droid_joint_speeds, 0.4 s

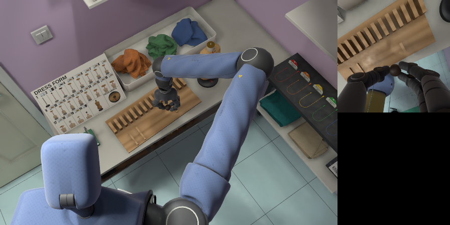R joints 94 20 -123 100 -58 -2 -115, 722 -55 153, 1 0 -100, 23 -97 0, 19, tips 0 -20 176, 15 21 178, -15 21 178. Torso joints 912. Base. Camera -58 -271 1668, 44 12 -89, 16 -99 -5

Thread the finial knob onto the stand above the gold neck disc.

[0.24, 0.13, 0.00, -0.20, -0.09, 0.32, -0.39, 0.97, 0.000, 0.000, 0.000, 0.000, 0.000, 0.000, 0.000, 0.000, 0.000, 0.002, 0.000, 0.000, 0.000]
